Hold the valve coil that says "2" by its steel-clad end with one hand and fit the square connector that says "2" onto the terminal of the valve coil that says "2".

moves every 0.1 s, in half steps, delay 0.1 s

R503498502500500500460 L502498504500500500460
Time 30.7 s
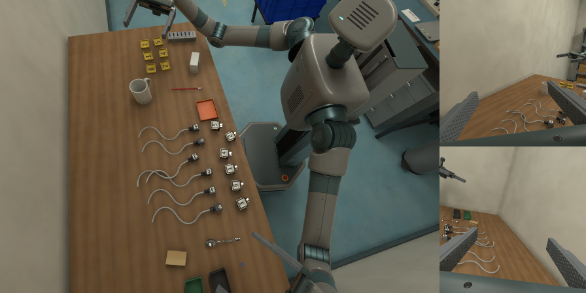C567 R437632420483507402402485516128e508687491 L519624237419507558556483581128e600692231

R507502493504498500460 L503502518494508501460
R515510476511494502460 L504506543486522503460
R523516460516490501460 L504510564481532504460
R526518452521488501460 L505512574478538505464
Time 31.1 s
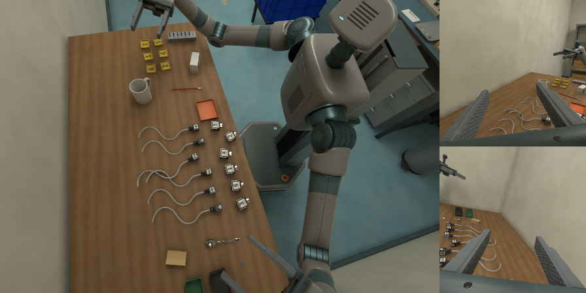C567 R438633418485511402402484513068e508686491 L519625241423509563562488577072e599692231

R527518453521486501486 L505516577475540505500
R527518453521486501500 L505516577475540505500
R529520455521486501500 L506516575475540505500
R527520453521488501500 L506516575475540505500
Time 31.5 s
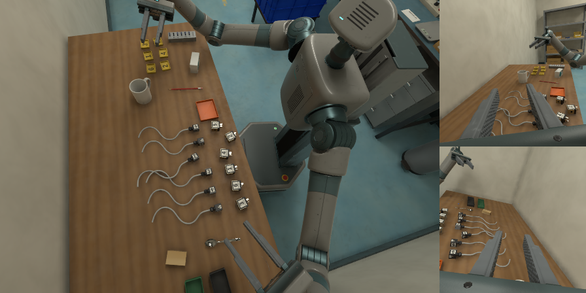C567 R442636410492521403402483505039e505683489 L519628252437516576577498564051e596688229

R526518455521488501500 L507516574475540505500
R526518455521488501500 L507516574476540504500
R528518456521486501500 L506518573476540504500
R528518456519486503500 L506520573476540504500
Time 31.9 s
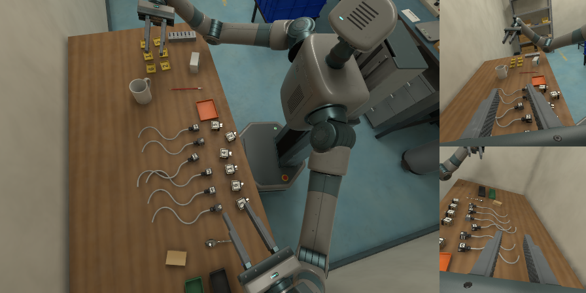C567 R447640401500534406402482494039e502679486 L520631266459528587591509540051e592683227

R528518456519488503500 L506524575475540505500
R526518455521488501500 L507528578477540507500e479456489
R526518455522488502500 L506534583477540507500e480456490
R526516455521486501500 L505542584478538505500e466468497
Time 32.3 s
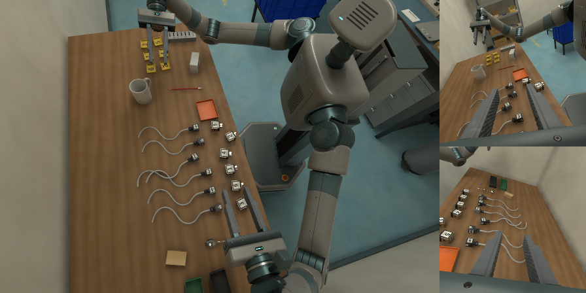C567 R451644392506546411403482484039e499675482 L520636279480540589598516515051e587676226

R528518456521486501500 L504546586476538504500e442484508
R526518455521488501500 L502552589478538505500e439486511
R525518457521488501500 L501556591477538507500e433492516
R528516456519488503500 L502562594477538507500e423500524
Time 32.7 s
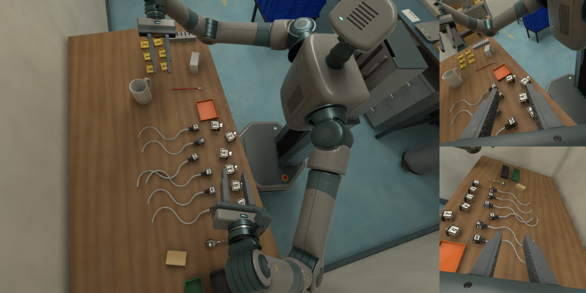C567 R455647384512557418405484474039e495670475 L521645294500552585598519489051e580671226

R527518458519488503500e483462470 L502566596477536507500e421500527
R526520460521488501500e484460473 L502572601478536505500e412510537
R524522463521488501500 L501576603478536505500e413504539
R524524463521486501500e486466467 L500578604478538505500e405510548
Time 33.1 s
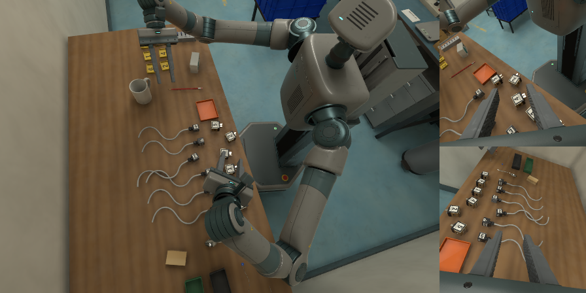C567 R460651376518566427407487466039e493664470 L521657310516564575592519465051e567670230

R523528465519486503500e488462474 L500580604477538507500e405500551
R523534467521488501500e488464474 L500580604477538507500e400502559
R520536472521488501500e490466475 L499580602477536507500e402494563
R519540474521488501500e492468476 L498582596478536505500e405490567
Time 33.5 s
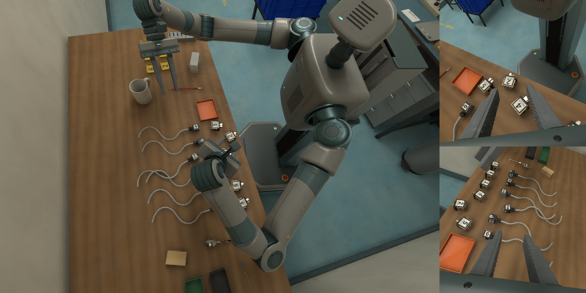C567 R463656370523575438410491457039e491658465 L520671328530574560580515442051e551671238

R518542476519488503500e491470473 L497584586478536505500e413484565
R518546476519488503500 L497586574477538507500e418478564
R517546478519488503500e493482462 L498588565477538507500e424480567
R516548479521488501500e494476465 L498588558477538507500e426478571
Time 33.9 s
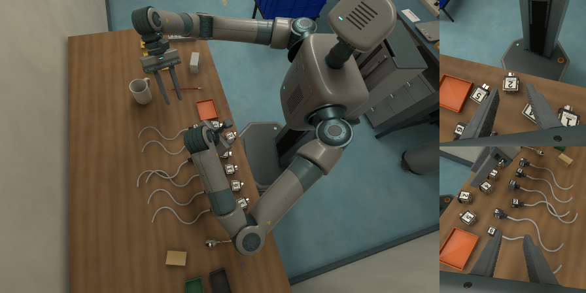C567 R466664365526582449414496449039e489653461 L520686343540582541564507423051e535669250

R512536484518490502500e495474475 L498570544482530505500e444484557
Re497480486 L500542526488518504500
hold
R504498500
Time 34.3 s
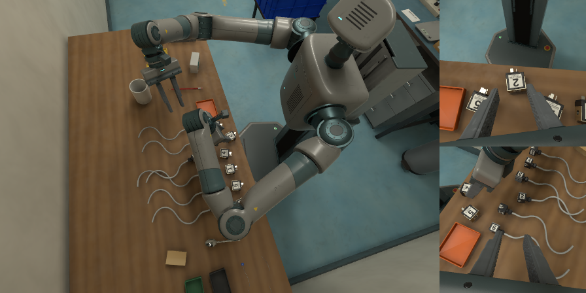C567 R468670363528587459417500445039e488649456 L519697349544586525550500413051e525666260

hold
hold
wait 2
R503498502 L502496501
hold
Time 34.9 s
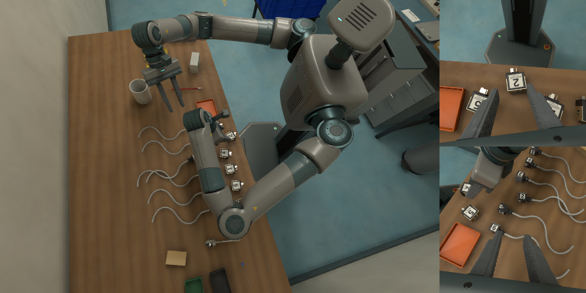C567 R468670363528587459417500445039e488649457 L519697349543587525550500413051e524666260

hold
hold
L504500500
L512508496
L520518494
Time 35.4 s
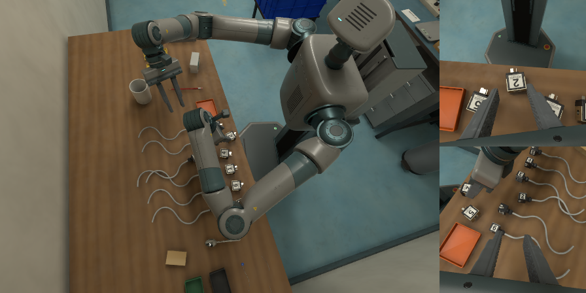C567 R468670363528587458417500445039e488649457 L520697349543587525550500413051e524666260

L525528497
L524532503
L521532509
L515526510
